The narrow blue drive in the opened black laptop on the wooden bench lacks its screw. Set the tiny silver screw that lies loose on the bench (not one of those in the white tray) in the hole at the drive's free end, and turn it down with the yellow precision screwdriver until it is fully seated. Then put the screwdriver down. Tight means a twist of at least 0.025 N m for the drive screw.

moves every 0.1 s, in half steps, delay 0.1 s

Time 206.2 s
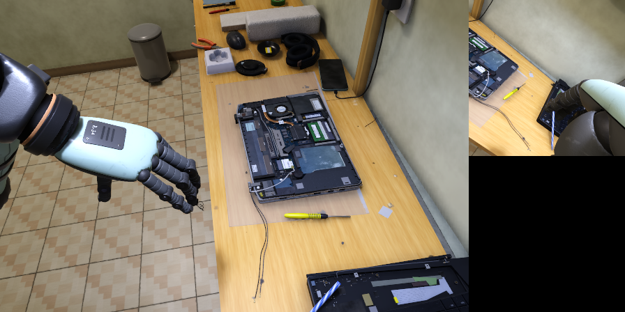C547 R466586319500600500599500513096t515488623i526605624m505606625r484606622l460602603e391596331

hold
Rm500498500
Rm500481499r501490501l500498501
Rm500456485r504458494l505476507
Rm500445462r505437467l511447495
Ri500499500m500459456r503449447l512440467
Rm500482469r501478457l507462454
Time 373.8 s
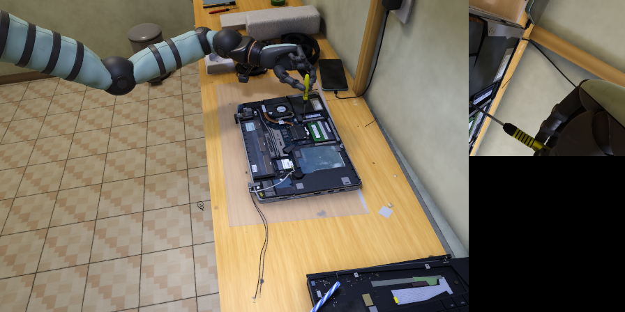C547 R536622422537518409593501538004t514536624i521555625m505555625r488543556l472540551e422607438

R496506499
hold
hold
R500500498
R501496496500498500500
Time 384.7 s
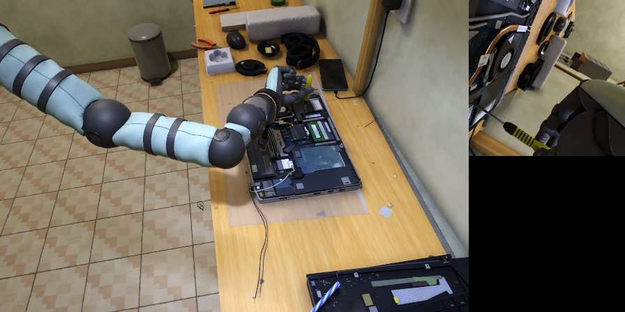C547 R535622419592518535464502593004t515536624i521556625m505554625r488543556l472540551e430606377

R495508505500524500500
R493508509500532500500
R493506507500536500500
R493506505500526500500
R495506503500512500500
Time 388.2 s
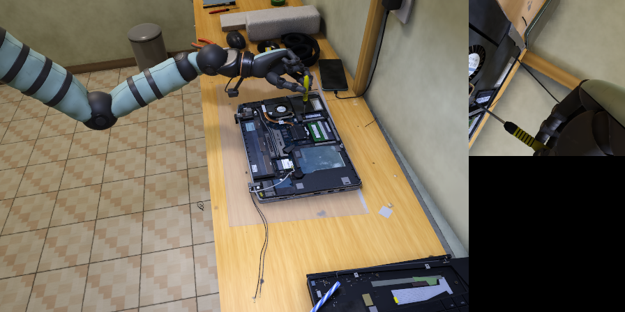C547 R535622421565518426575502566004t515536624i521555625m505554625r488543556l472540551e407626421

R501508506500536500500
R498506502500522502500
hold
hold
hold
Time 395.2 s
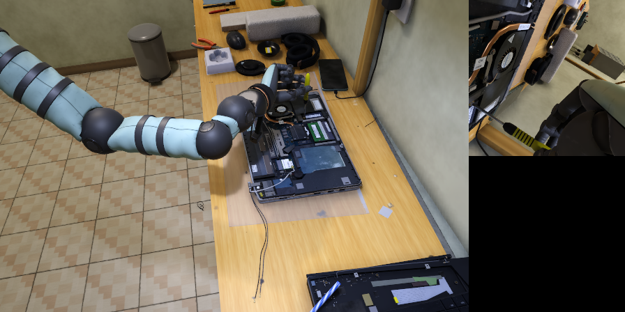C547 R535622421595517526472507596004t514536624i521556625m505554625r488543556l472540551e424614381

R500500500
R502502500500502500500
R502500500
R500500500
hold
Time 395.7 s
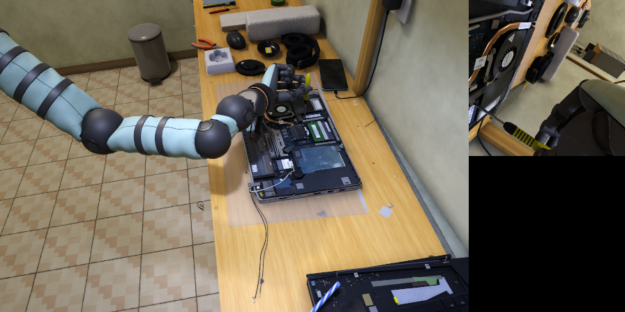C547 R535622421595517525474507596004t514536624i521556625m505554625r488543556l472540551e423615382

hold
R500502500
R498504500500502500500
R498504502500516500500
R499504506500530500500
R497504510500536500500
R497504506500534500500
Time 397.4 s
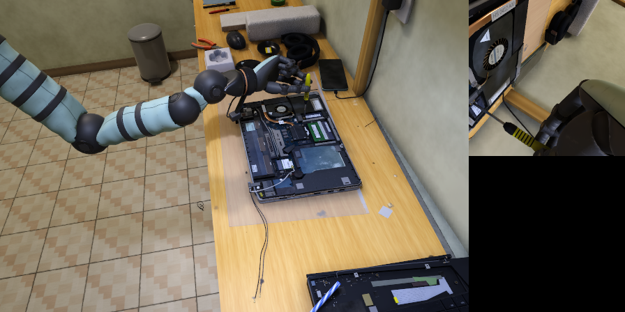C547 R535622422595517473527507596004t515536624i521555625m505554625r488543556l472540551e403631400

hold
hold
R500504502500512500500
R500504502500520500500
R499504506500514502500
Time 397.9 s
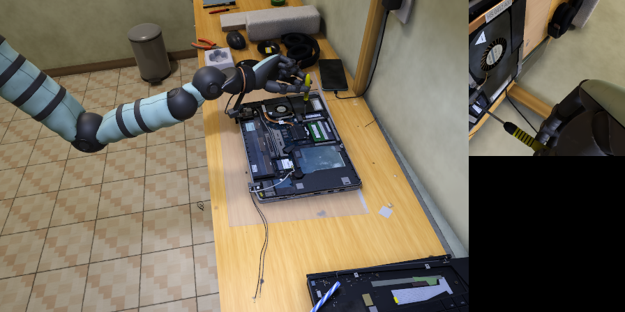C547 R535622421593517466533507594004t515536624i521555625m505554625r488543556l472540551e402632403

hold
hold
R498504500
R498504500500502500500
R500504500500510500500
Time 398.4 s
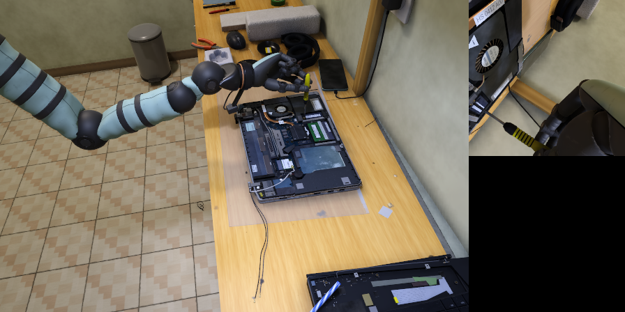C547 R535622422591517463537507593004t515535624i521555625m505554625r488543556l472540551e401632404

R501504504500518500500
hold
hold
hold
R498504500500502502500
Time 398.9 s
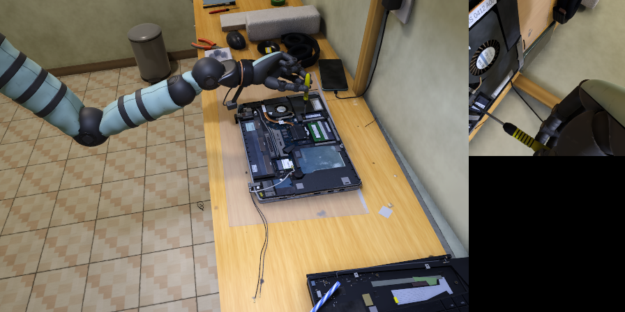C547 R535622422588517456544507590004t515535624i521555625m505554625r488543556l472540551e401632406

hold
Rt506534483m500487493
R500504500500502500500
R500504502500510500500
R501504504500518500500
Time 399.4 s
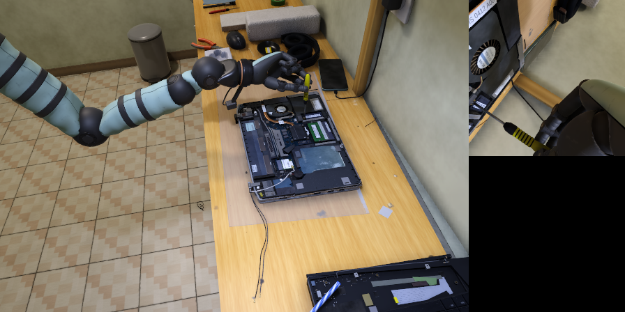C547 R535622421587517454546507589004t515535624i521555625m505554625r488543556l472540551e401632408

R499504504500514500500
hold
hold
hold
R500504500500508502500
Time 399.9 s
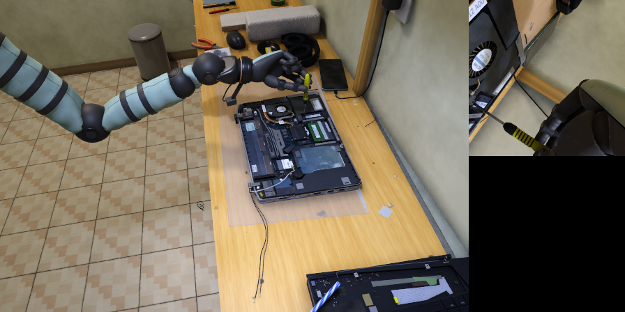C547 R535622422584517448552507585004t515535624i521555625m505554625r488543556l472540551e401631410

R500504500500512502500
hold
hold
hold
R500504500500502500500
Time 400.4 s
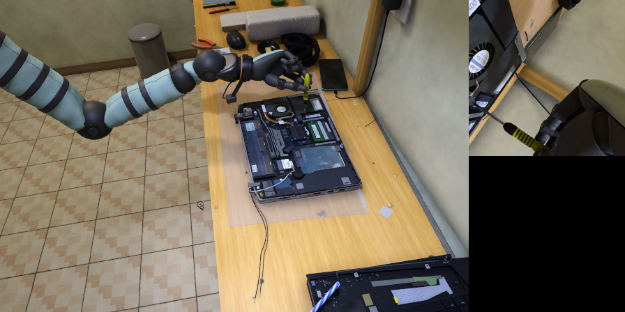C547 R535622422581517444556507583004t515535624i521555625m505554625r488543556l472540551e402631412

hold
hold
R500504502500510502500
R502504502500518502500
R501504504500514500500
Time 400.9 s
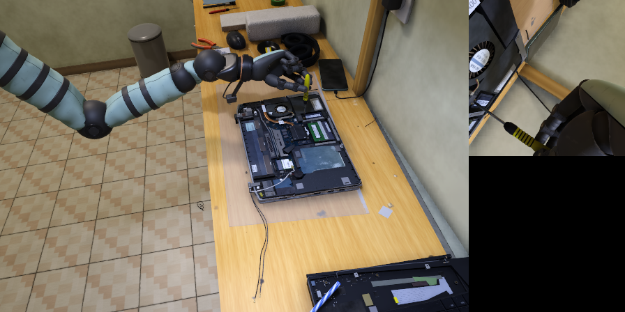C547 R535622422578518440560507580004t515535624i521555625m505554625r488543556l472540551e403630414

hold
hold
hold
R500504502500512502500
R502504502500520502500
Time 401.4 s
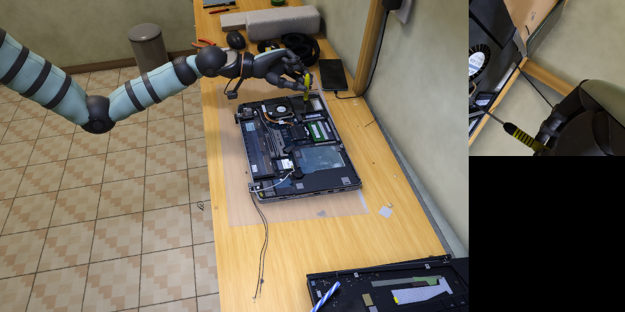C547 R535622422575517436564507577004t515535624i521555625m505554625r488543556l472540551e404629416

R501504506500514500500
R498504500
hold
hold
R502504500500512502500
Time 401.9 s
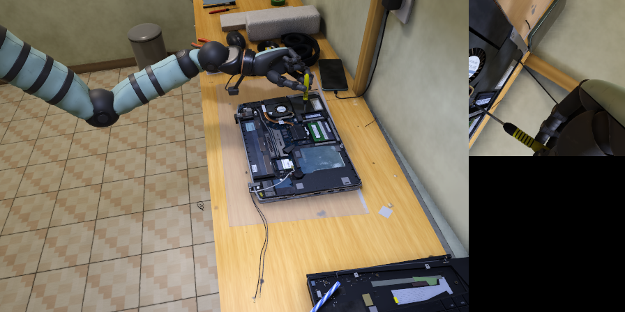C547 R535622422570517430570507571004t515535624i521555625m505554625r488543556l472540551e406627419

R502504500500520502500
R501504504500514500500
hold
hold
Rt507536482i499483492m500488494
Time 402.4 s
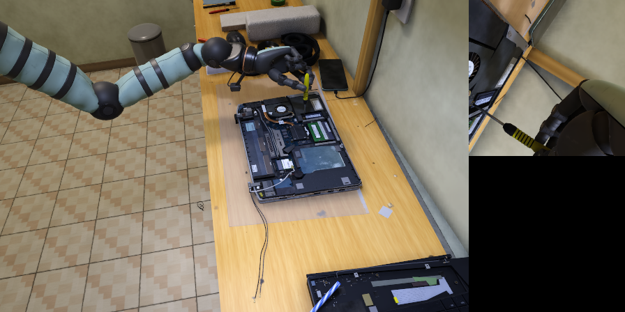C547 R535622422563517425576507565005t514534624i521554625m505554625r488543556l472540551e408625423

R498504500500498502500
R499502496500486502500
R497502493500474500500
R495500491500470500500
R495498495500472500500
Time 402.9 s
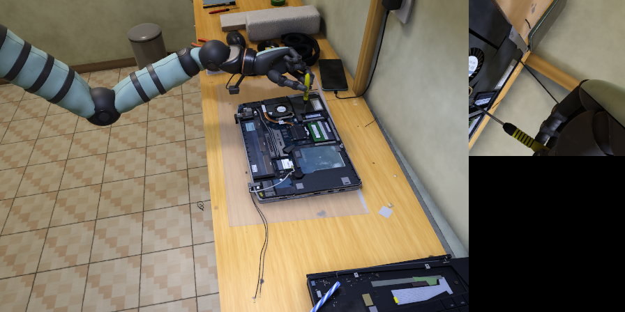C547 R535622422573517434566507575004t515535624i521554625m505554625r488543556l472540551e404629416

R498496498500484500500
R501492496
R509476491508504501500
R515462480516510504500
R521472469523516507500
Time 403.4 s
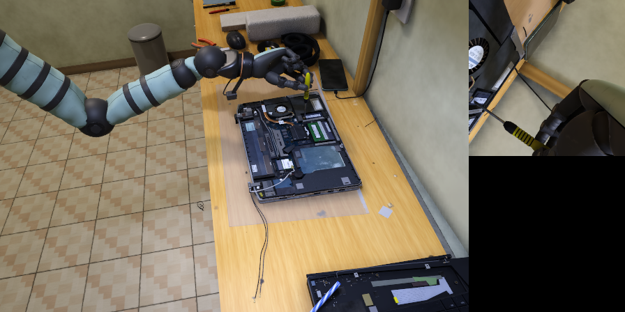C547 R536619420577521440560505580004t516536624i521556625m505554625r488543556l472540551e406628413

R524488463527520510500
R522494461527522510500
R522494463527522508500
R518496462529522508500
R516498460527522508500
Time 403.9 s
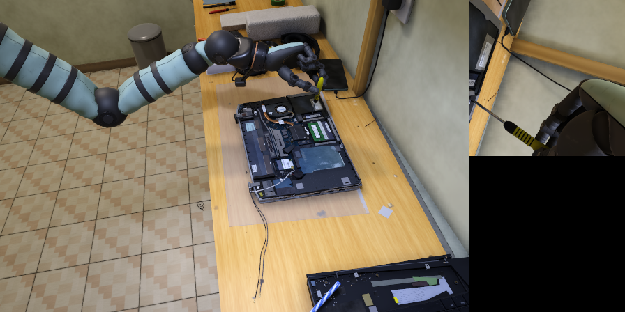C547 R542616410563543435575491566004t516536624i521556625m505554625r488543556l472540551e416621414

R516502462525522506500
R514504462527524506500
R512506461527526506500t504534483
R511508463526526504500
R507510463524526503500
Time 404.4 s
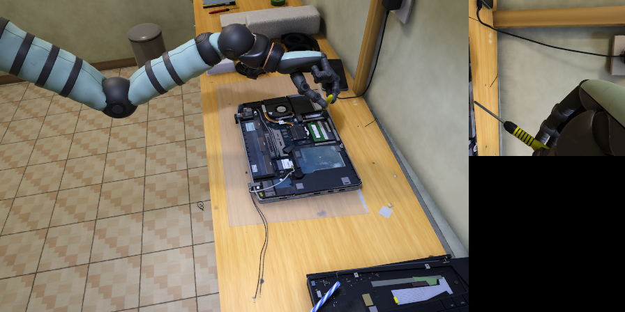C547 R545618399545563436588481544004t515536624i521555625m505554625r488543556l472540551e424614413

R505508462524526503500
R505510462524526501500
R505510462524526501500
R503512462522528501500
R503510462522528499500
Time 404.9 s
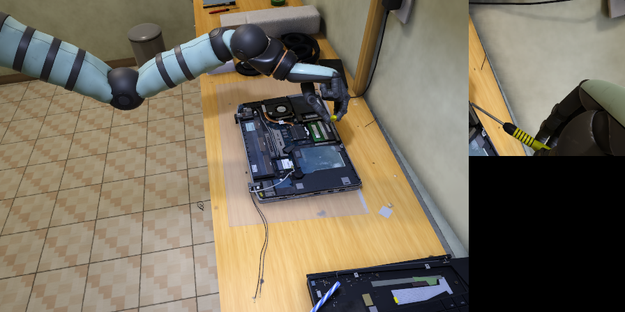C547 R546621389528578444596476515004t514536624i521555625m505555625r488543556l472540551e431607412

R499512464522528499500
R498512461522528499500
R497512463520528499500
R495512463520530499500
R495512463519530497500
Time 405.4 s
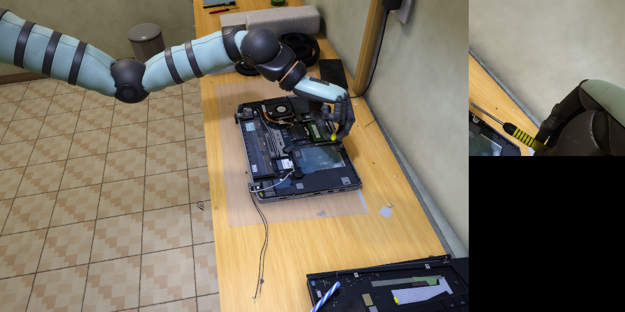C547 R545625379515588456595475483004t514536624i521555625m505555625r488543556l472540551e436601409

R495512465519530497500
R491512464519530497500
R491510462517532496500
R489512464517532496500
R489510464517532496500
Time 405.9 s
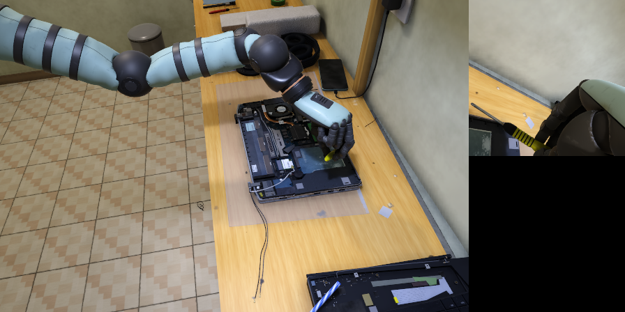C547 R542629369507595469585478452004t514536624i521555625m505555625r488543556l472540551e441595406

R487512464515532496500
R487510464513532494500
R483510465513532494500
R483510465513532494500
R483510463513534494500
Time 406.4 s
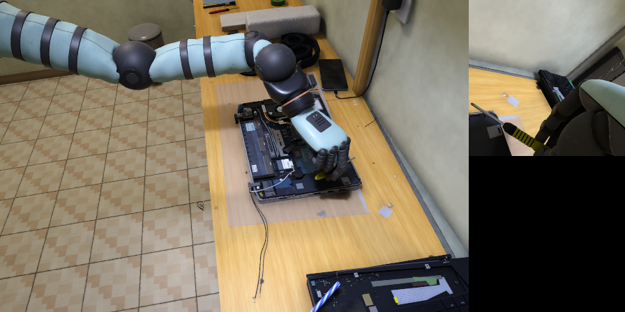C547 R538632359505598481565482426004t514536624i521555625m505555625r488543556l472540551e444588403

R481510465511534494500
R479516467511534494500
R477524466509534493500
R477528464509534491500
R475528466507534491500
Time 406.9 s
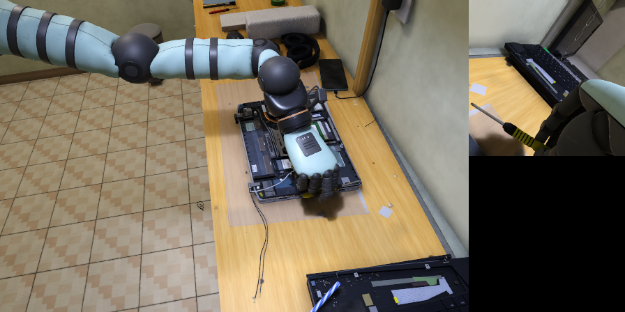C547 R533637350507599490536488407004t514536624i521555625m505555625r488543556l472540551e447583399

R473528466507534493500
R474528468507532493500
R484528482503518496500
R495526495500506500500t506534483m500486493
R500522502
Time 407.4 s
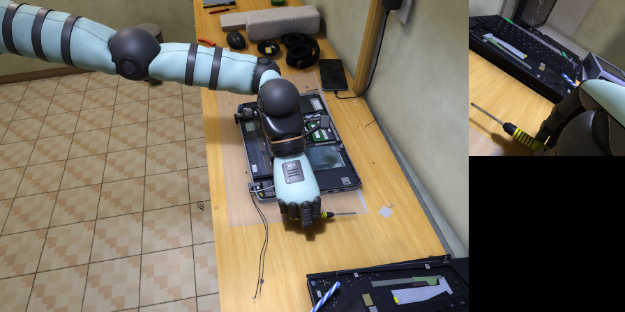C547 R527645343510599492511491401004t514536624i521555625m505555625r488543556l472540551e448578396

R502514500
R500510500
R500506500
R500504500
R500504500
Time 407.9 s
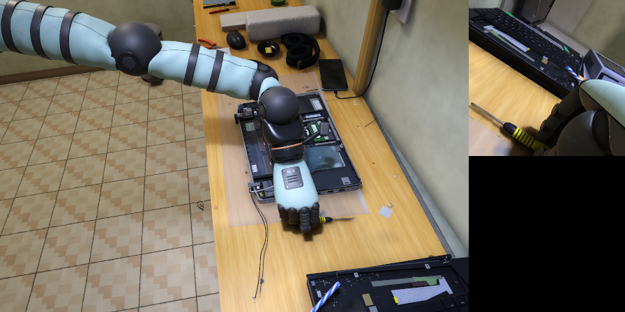C547 R527648343510599492511491401004t515536624i521555625m505555625r488543556l472540551e449576395

hold
hold
Rt503518493i499490496m500493496
Rt500499500i500499500m500499500
Ri500501500m500501500
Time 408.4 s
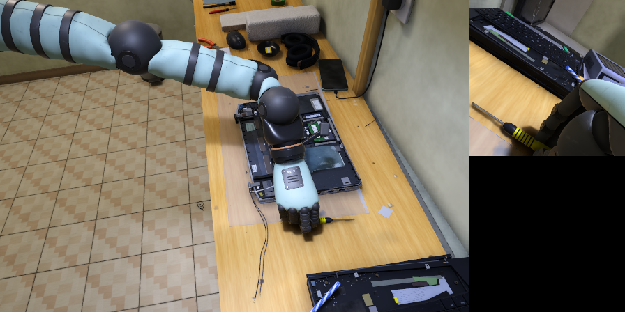C547 R527648343510599492511491401005t515535624i521556625m505555625r488543556l472540551e449576395

hold
Rt500500499i500501500m500501500
Rt500499500m500501500
Rt500495500i500504500m500505500
Rt500491500i501509499m500511499r500498504l500499504
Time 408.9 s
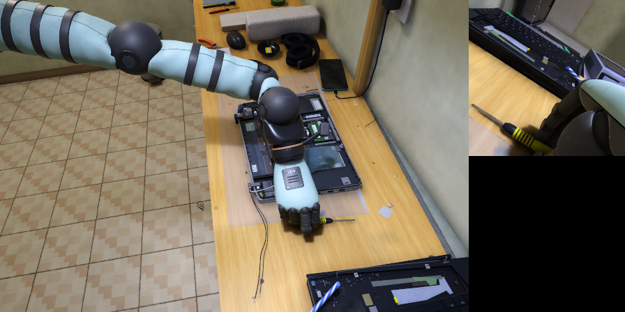C547 R527648343510599493511491401009t515534623i521559626m505557625r488543556l472540551e449576395

Rt500488501i501509500m500514500r500497506l501497505
Rt500488501m500508500r500497507l501498506
Rt500490501i500502500m500502500r500499506l500499505
Rt500492501m500498500
Rt500493502l500500502
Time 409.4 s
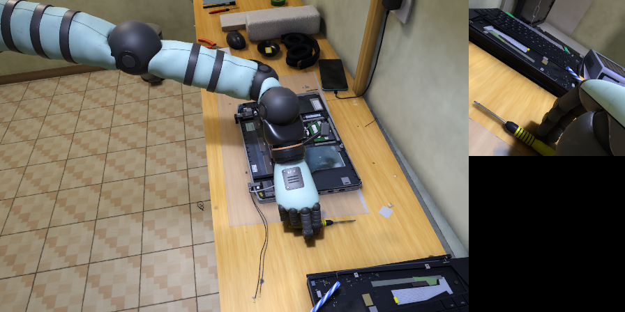C547 R527648343511599493511491401028t515525623i522567625m505568625r489540565l473538558e449576395

Rl500500501
hold
Rt500495501
hold
hold
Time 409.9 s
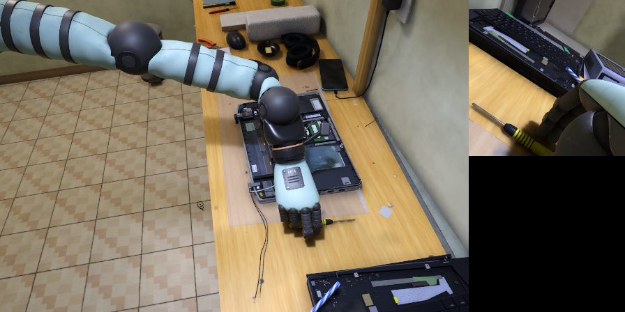C547 R527648343511599493511491401028t515524624i522567625m505567625r489540565l473538559e449576395

Rr500500501
Rt500496501
hold
R497502504t500490501i500505500m500505500
R497494504t501485500i501508500m500508500
R498482502t500482499i501511500m500511500
R500468500t500493499
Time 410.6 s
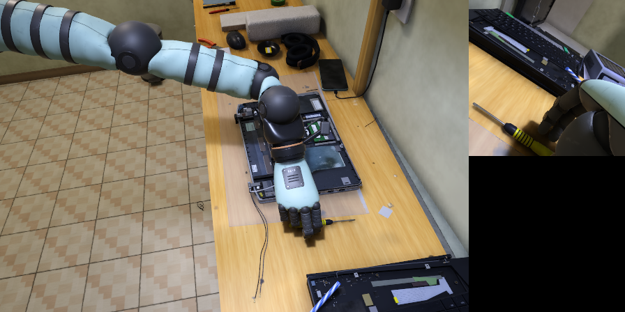C547 R527646343510599493511492401044t515514625i523573625m505573625r489540566l473538559e449577395

R500470500t500502500
Rt500506500
hold
hold
hold
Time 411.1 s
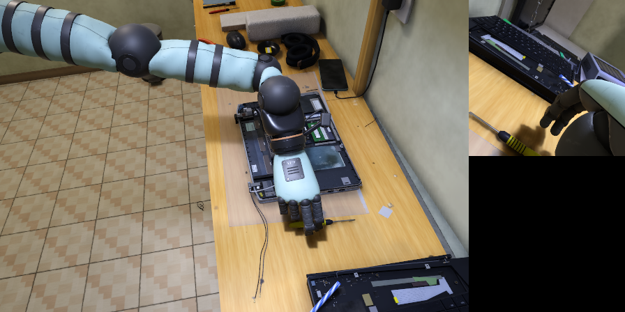C547 R527642343510599492511491401050t515514624i523579625m505579625r489540566l473538559e449577396

R500496500
R500486500e496494499
R500470500e498480500
R500460500e498470500
R500462500e498468500
R500468500e498468500
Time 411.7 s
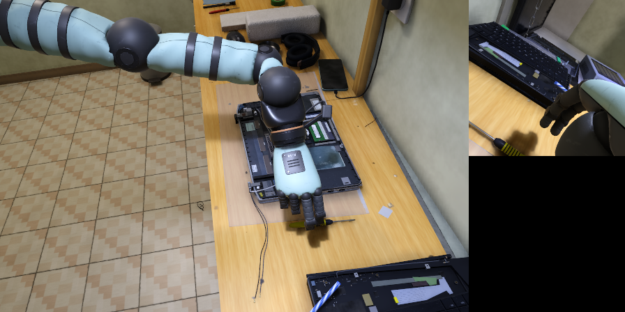C547 R527635343511599493511491401050t515514624i523579625m505579625r489540566l473538559e448572396

R500470500e498470500
R500470500e498472500
R500472500e498472500
R500472500e498472500
R500474500e498472500
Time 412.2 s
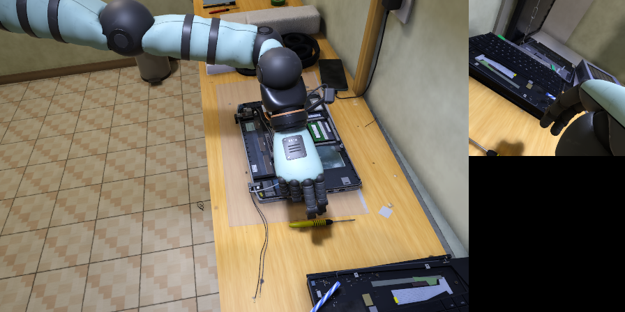C547 R527627343510599493511491401050t515514624i523579625m505579625r489540566l473538559e449564396

R500472500e498472500
R500472500e496470499
R500470500e498468500
R500468500e498468500
R500468500e498470500
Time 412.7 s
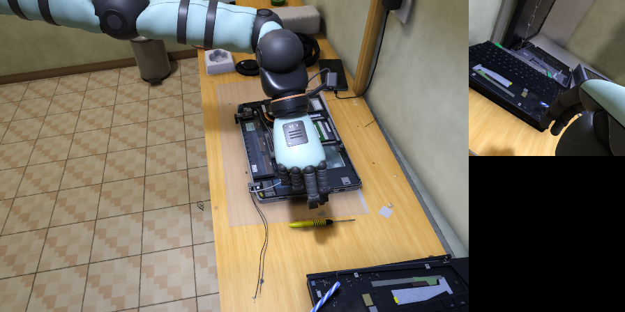C547 R527618343510599492511491401050t515514624i523579625m505579625r489540566l473538559e448555396

R502476500e496470499
R500490500e498478498
Re498490500
hold
hold
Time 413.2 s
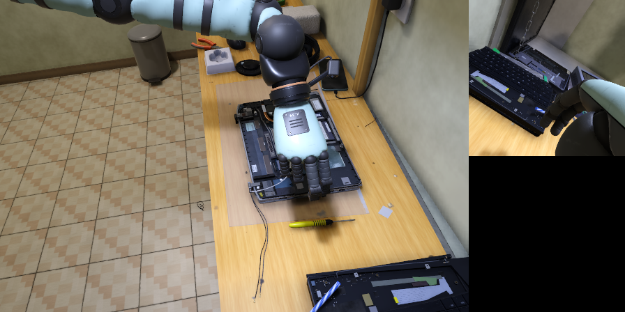C547 R527614343510599492511491401050t515514624i523579625m505579625r489540566l473538559e448551396

hold
hold
hold
hold
hold
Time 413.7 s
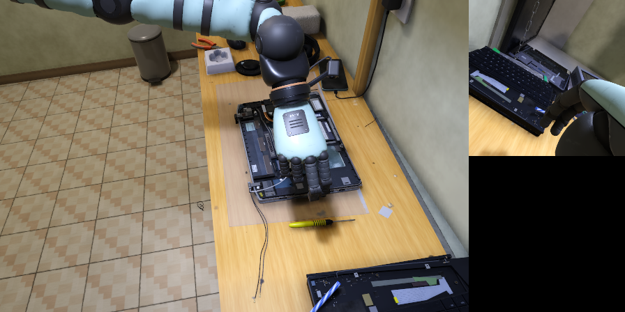C547 R527614343510599492511491401050t515514624i523579625m505579625r489540566l473538559e448551396

hold
hold
hold
hold
hold
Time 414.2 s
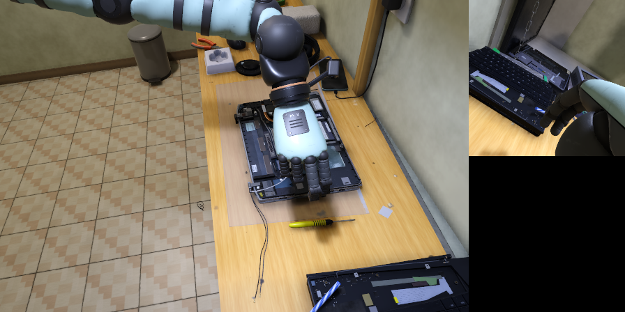C547 R527614343510599492511491401050t515514624i523579625m505579625r489540566l473538559e448551396

done
